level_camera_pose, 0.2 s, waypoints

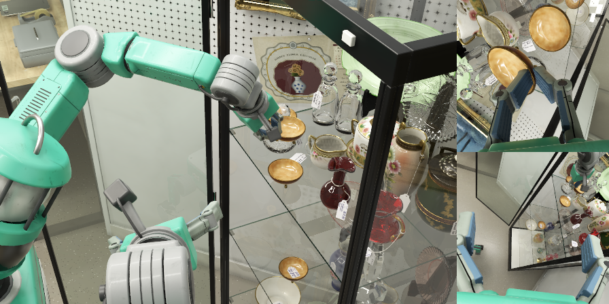R -81 535 521, -5 51 86, 94 -26 21, 116. L 97 717 980, 39 83 39, -70 55 -46, 5. Base. Camera 1233, 0 62 79, 100 0 0
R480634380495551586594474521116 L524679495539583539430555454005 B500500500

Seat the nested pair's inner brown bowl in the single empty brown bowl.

R480634381495551586594474521116 L524685490541582540431556454000
